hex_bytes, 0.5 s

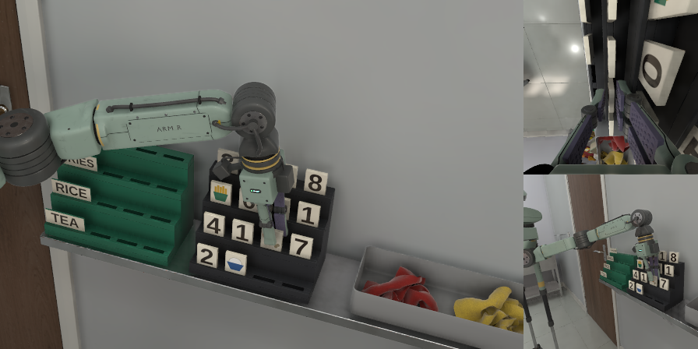R 70 901 1041, 18 98 -1, 31 -5 95, 15. Camera 1782, 3 60 80, 100 -6 0

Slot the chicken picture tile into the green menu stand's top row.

7FD7FC802800800800FFF
